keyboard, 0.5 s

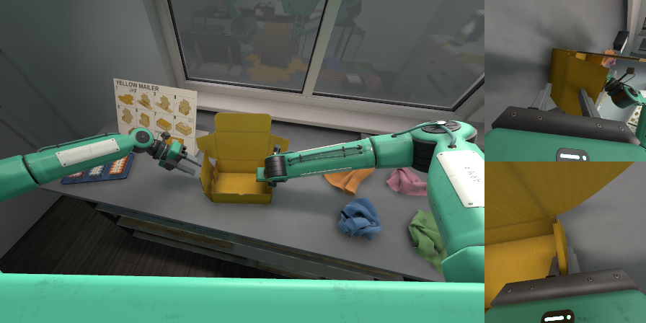R 110 647 440, 1 91 42, 100 0 -2, 9. L -174 556 430, 76 65 -3, 65 -76 -1, 55. Base. Head 1 50. Camera 677, 0 77 64, 100 0 0

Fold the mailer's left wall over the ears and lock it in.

R> x9 L> d68 f32 s4 j13 z10
